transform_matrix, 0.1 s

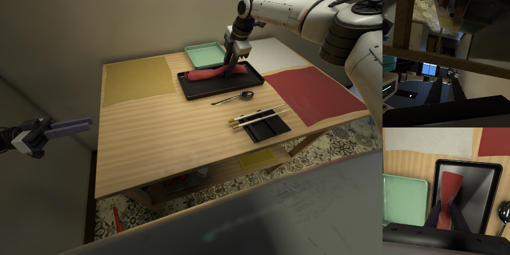R 675 -359 23, 21 0 -98, -98 1 -21, 32. L 525 224 31, 0 -100 -3, 94 1 -34, 25. Base. Head -17 54. Camera 139 -22 423, 56 -17 -81, -30 -96 0
right matrix: -0.007 -0.978 0.206 0.675 -1.000 0.008 0.004 -0.359 -0.005 -0.206 -0.979 0.023; gripper: 0.032
left matrix: -0.340 0.941 0.002 0.525 0.029 0.012 -1.000 0.224 -0.940 -0.339 -0.031 0.031; gripper: 0.025
base: 0.000 0.000 0.000
head: -0.300 0.948

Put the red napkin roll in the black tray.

right matrix: -0.006 -0.978 0.207 0.678 -1.000 0.007 0.003 -0.359 -0.004 -0.207 -0.978 0.023; gripper: 0.040
left matrix: -0.340 0.940 0.002 0.525 0.029 0.012 -1.000 0.224 -0.940 -0.340 -0.031 0.031
